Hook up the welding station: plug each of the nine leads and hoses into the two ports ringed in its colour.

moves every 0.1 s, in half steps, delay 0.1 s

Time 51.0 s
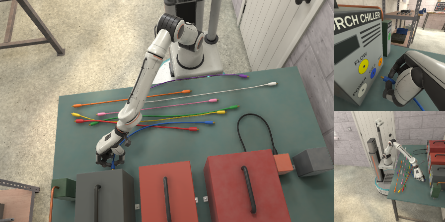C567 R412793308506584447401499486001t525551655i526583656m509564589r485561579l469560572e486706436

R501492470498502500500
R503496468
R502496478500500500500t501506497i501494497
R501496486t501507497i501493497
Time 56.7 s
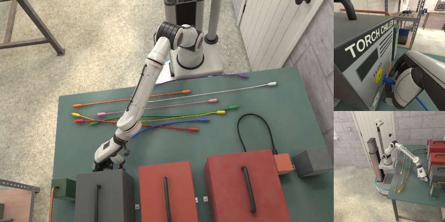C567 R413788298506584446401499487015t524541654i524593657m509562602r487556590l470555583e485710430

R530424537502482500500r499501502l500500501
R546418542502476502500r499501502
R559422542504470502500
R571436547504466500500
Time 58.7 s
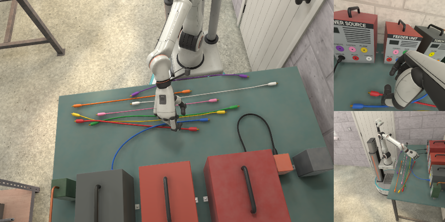C567 R498768356541590489477498403019t524538654i524595657m509562605r486557593l469555584e514691489

R566568542502468500500
R550572533502474500500
R537566524502480500500
R521554514502488498500
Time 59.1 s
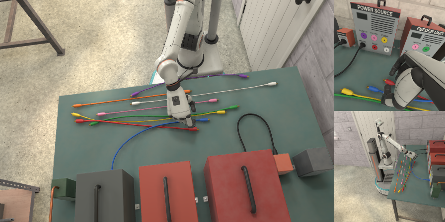C567 R511782365541591498498499400019t524538654i524595657m509562605r486557593l469555584e514691491

R509540505502494498500
R502522502
hold
hold
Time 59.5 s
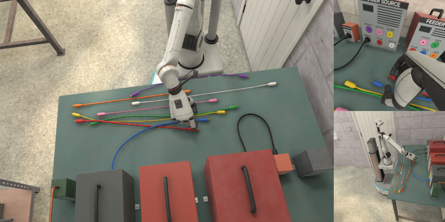C567 R513789366542591501503499400019t524538654i524595657m509562605r486557593l469555584e512691487

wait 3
R498500500
hold
hold
R518512502
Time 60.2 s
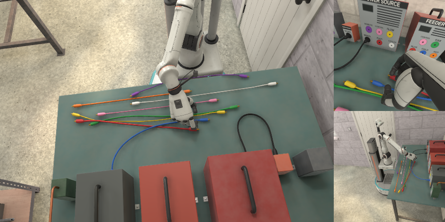C567 R513790366542591501503500400019t524538654i524595657m509562605r486557593l469555584e512691487

R539528504498500500500t501503500i501497500
R549542505t501508500i501491500
R545548504t500501500i500499499l501500500
R530548503t500504499i500496498m500500498r500501498l501500499
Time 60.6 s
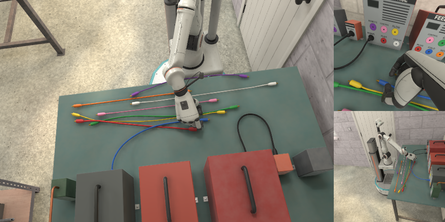C567 R521796367542591500503499400011t524543654i525590657m509562605r486557593l469555584e512691487

R512538501t500501500i501495500m499500500r500500501l501500500
R502520502i500496501m500500501r500500501
R500506500t500502501i500496501l500500501
Rt500503501i500497500m500500501
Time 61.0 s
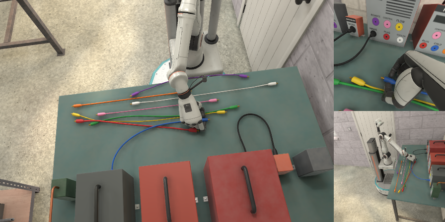C567 R524803367542591500503499400009t525544654i525587657m509562605r486557594l470556584e511691484

Rt500504500i501495499
Rt500499500i501494500
hold
Ri500495500
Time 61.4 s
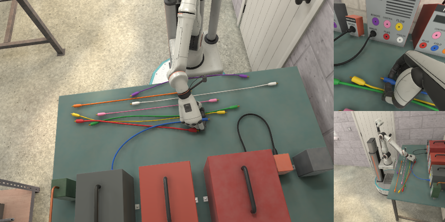C567 R524803367542591500503499400006t525544654i526581657m509562605r486557594l470556585e511691483

Ri500498500
Rt500506499i501495498m500500498r500500499l501500499
Rt501511497i502491495m500500495r500500496l501500496
Rt501515495i502488493
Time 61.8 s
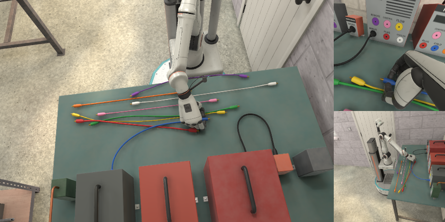C567 R524803367542591500503499400003t525545654i527578656m509562603r486557592l470556583e511691483

Rm500500495r500500496l501501496
Rm500500496r500500496l501501496
R500502500t501514495m500500496r500501496
Rm500500496r500501496l500501497
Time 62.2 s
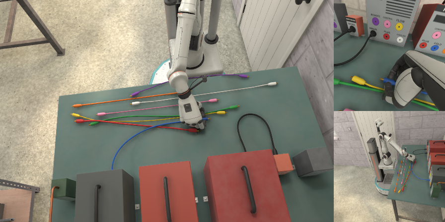C567 R524803367542591500503499400002t525546654i526577656m509562598r486557587l470557578e511691484

Rm500500496r500501496l500501497
R500498500m500500496r500501496l500501497
R500482500498502500500m500500496r500501496l500501497
R498458498498506500500
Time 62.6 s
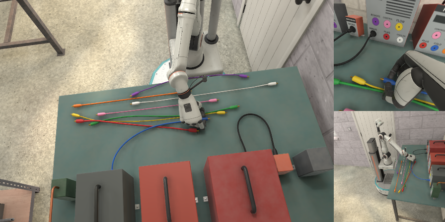C567 R524802367542591500503499400002t525547655i526577656m509562592r486558582l470558575e511691484

R491432493500514498500m500502498r499502498l500501498
R482416486500522498500
R474412479500528498500
R467416473500532498500i502489494m500501499r500502499
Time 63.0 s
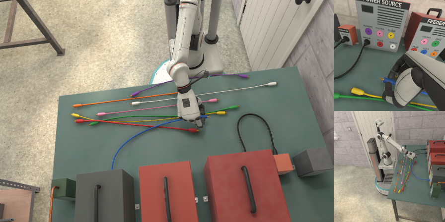C567 R521787364542590494490498401003t524547655i526578656m509564590r486560580l469559572e513692493

R461432468500536496500
R456448462500536498500
R454460458500536498500
R451466457498536498500
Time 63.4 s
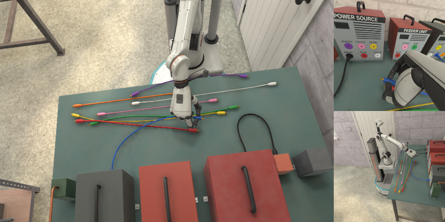C567 R513773357542589483464499407003t524547655i526578656m509565589r486561579l469559572e514693498

R449472457498536498500
R447476457498536500500
R447480455498536500500
R447480453498536500500
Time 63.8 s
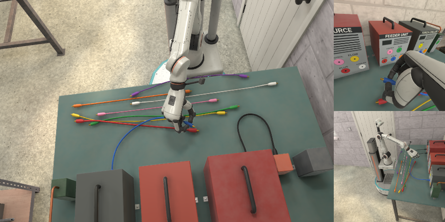C567 R500767345538587469438499422003t524547655i526578656m509565589r486561579l469559572e512692493

R447486453498538500500
R447490455498538500500
R452496459498536500500
R454504460498536500500
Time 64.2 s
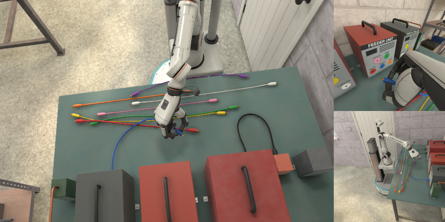C567 R489764335530586459419500441003t524547655i526578656m509565589r486561579l469559572e510691484

R456518462496538500500
R460532466496538500500
R467550469498536500500
R469566473498536502500
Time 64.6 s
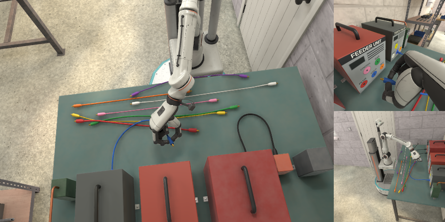C567 R480769328520585452407500462003t524547655i526578656m509565589r486561579l469559572e509691476

R475580472496536502500
R481586470496534502500
R489576467498526500500
R495560466498518500500
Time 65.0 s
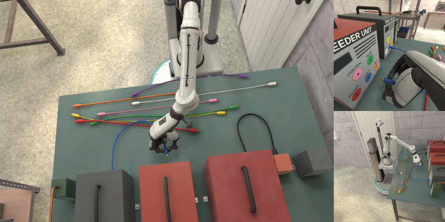C567 R475786321507584447401500486003t524547655i526578656m509565589r486561579l469559572e508693460

R499542472500512502500
R502524480500506502500
R501510490
R500502498
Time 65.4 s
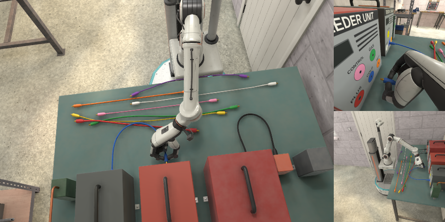C567 R474794314503584446400499494003t524547655i526578656m509565589r486561579l469559572e509697448

hold
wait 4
R500498504
hold
hold
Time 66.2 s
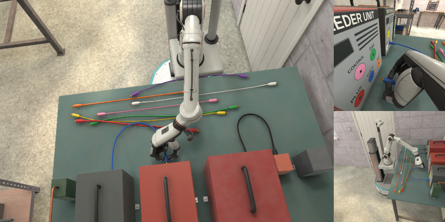C567 R475794315503584446400499494003t524547655i526578656m509565589r486561579l469559572e509697448

hold
R500496484500504500500
R503496468500506498500
R505498465
R503498474500502500500
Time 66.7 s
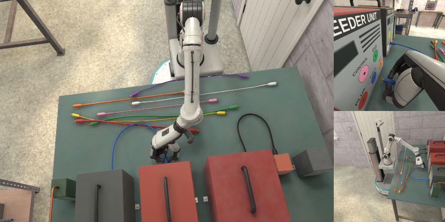C567 R475794311502584446400500496003t524547655i526578656m509565589r486561579l469559572e509698445

R502496484
R501496492
R500496496
R500498496
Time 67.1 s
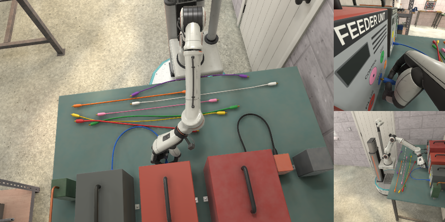C567 R475794307502584446400500497003t524547655i526578656m509565589r486561579l469559572e509700441

R502498496
R502496496
hold
R502494498
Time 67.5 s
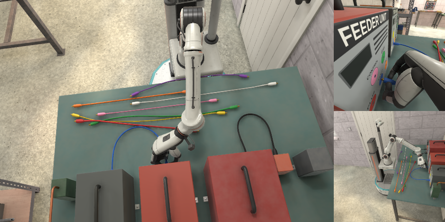C567 R475793306502584446400500497003t524547655i526578656m509565589r486561579l469559572e509700440

R502490496
R502488496
hold
hold
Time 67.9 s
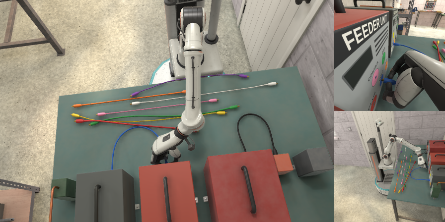C567 R475792306502584446400500497003t523547655i526578656m509565589r486561579l469559572e509700440

hold
R503494494t504517493i503485492
R503494490t504518492i503484491
R503496488
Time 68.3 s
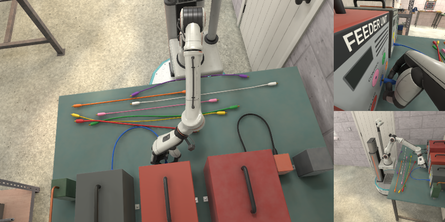C567 R475792305502584446400500497003t523547655i526578656m509565589r486561579l469559572e509700440

R505494487i501483490
R509494485
R508496483
Rt508517492
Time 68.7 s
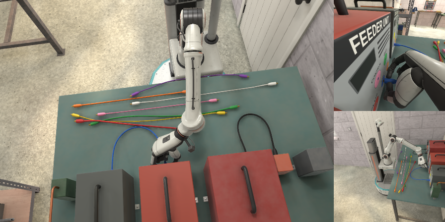C567 R475792304501584446400500498001t520549654i531578657m509565589r486561579l469559572e509701438

Rt507517492
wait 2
R509496487
R511498485
R510498483
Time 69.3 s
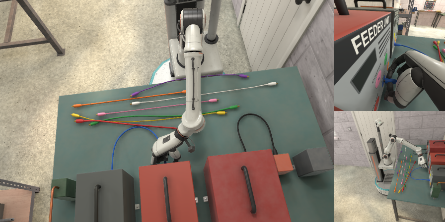C567 R475792304501584446400500498001t520549654i531578657m509565589r486561579l469559572e509701438

R512498483
hold
hold
hold
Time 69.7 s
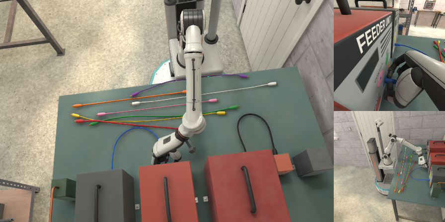C567 R476792303501584446400500498001t520549654i531578657m509565589r486561579l469559572e509701438

R507498493
R506498497
R504498502
R503498506
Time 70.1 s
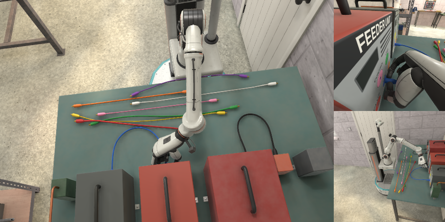C567 R476792303501584446400500498001t521549654i531579657m509565589r486561579l469559572e509701438

hold
R502498504
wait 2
Rt502508496i498490494
R502496504t499500500i500499500
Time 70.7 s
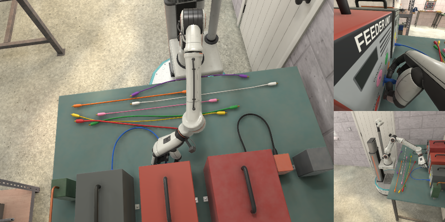C567 R476792303502584446400500497001t522549654i531579658m509565589r486561579l469559572e509701438

Rt500499500i501501500
Rt500499500i501502500
Rt500498499i500502499
Rt500497499i500503499m500500501r500500501l500500501
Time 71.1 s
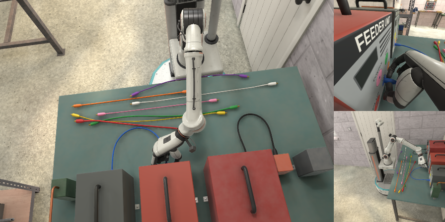C567 R476792304502584446400500497004t522547655i531581658m509565589r486561579l469559572e509701439

Rt501493500i499510499m500498507r500499502l500499502
Rt502496501i497509500m500499508r500497509l501497507
Rt502499501i495505500m500500508r500498506l501498505
R500496502t502502500m500500508r500496506l501498507
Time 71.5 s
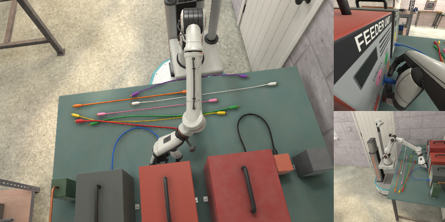C567 R476792304502584446400500497013t523542654i529590657m509563595r486559583l469558575e509701439

R499482508500498500500t501497500i497504499m500499507r500498505l501499506
R498464516502494500500m500499505r500498504l501499505
R498446522508486501500r500500503
R502434524514478503500r500501502
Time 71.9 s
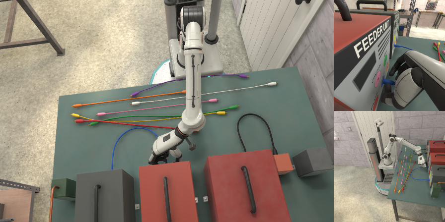C567 R476787306503585447400500494017t524540655i525594656m509562604r486556591l470555584e509698444

R504432522518474502500t500499500m500500501
R506436520518472502500r500501502
R508442521519470504500
R510446523519470506500
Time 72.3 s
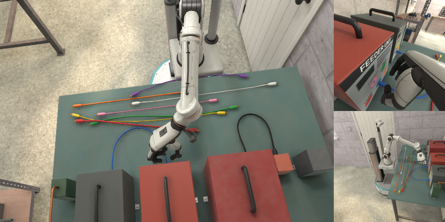C567 R477775311509590458403500477019t524538655i525595656m509562605r486557593l470555584e508696450

R511456527517468506500
R513466531513466505500
R516474535511466505500
R518480538509466505500
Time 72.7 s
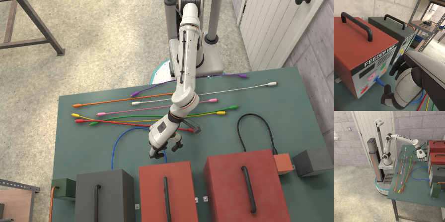C567 R480766317513595472411499454019t524538655i525595656m509562605r486557594l470555584e508694456

R518486540504466504500
R519490544504466502500
R519492546504466502500
R521496548502464502500
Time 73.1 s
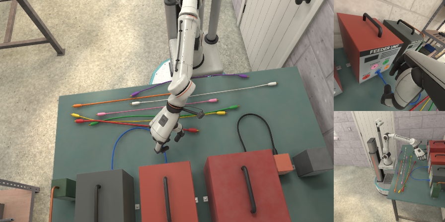C567 R484763326515597481426499433019t524538655i525595656m509562605r486557594l470555584e508692466

R521500548502464500500
R521502546502464500500
R520506544500466498500
R519510544500466498500
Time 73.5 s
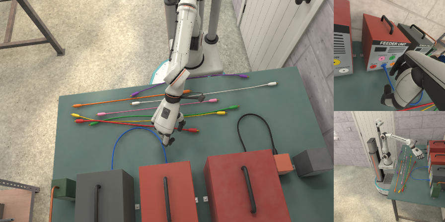C567 R489763336518598487447499415019t524538655i525595656m509562605r486557594l470555584e509691476

R518518540499466494500
R518524538499464492500
R513534533499466488500
R511544529498468484500
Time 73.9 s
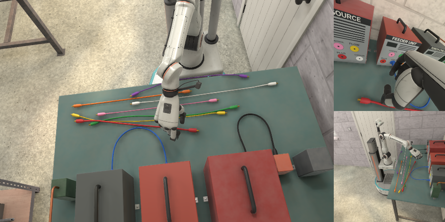C567 R494767345523597492471499404019t524538655i525595656m509562605r486557594l470555584e510691482

R510554523498470482500
R508556519498472480500
R506558516500476482500
R503556512501480486500
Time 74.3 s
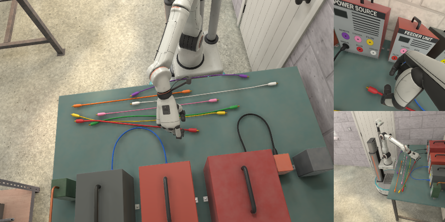C567 R497777351535594497494499400019t524538655i525595656m509562605r486557594l470555584e509691478

R503546508499486490500
R502536504500492496500
R500520502
R500506502
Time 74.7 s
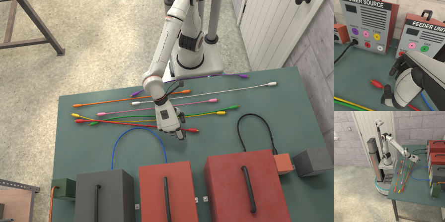C567 R498788352541591501505499400019t524538655i525595656m509562605r486557594l470555584e505691470

hold
hold
R520512502500508500500
R538528502500516498500t500503500i500498500
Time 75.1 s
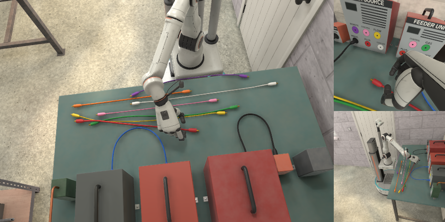C567 R498789353541591501505499400019t524538655i525595656m509562605r486557594l470555584e505691470

R551542505500520500500t500509500i500492500
R549550505500520500500t500501500i500499500
R533548505500514500500t501503498i501497498m500500498r499500498l500500499
R512538503t500501500i500496500m499500500r499500500l500500501
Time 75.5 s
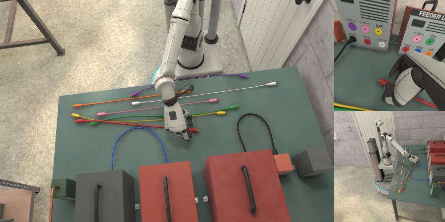C567 R508799353542591496491500400013t524543655i525591656m509562605r486557594l470555584e508691473

R502520502i500496501l500500501
Rt500502501i500497501m500500501r500500501
Rt500503500i500496500
R500500502t500504500i501495500
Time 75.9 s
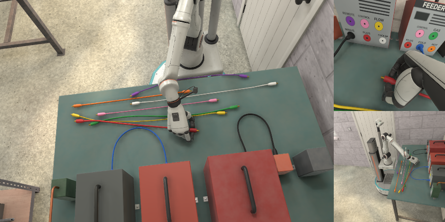C567 R509802353542591495490499401008t524545655i525588657m509562605r486557594l469555585e507691472

Rt500504500i501495500
Rt500502498i500497498r500500499l501500499
Rt501506497i501493496m500500496r500500496l501501496
Rt501511495i502490494
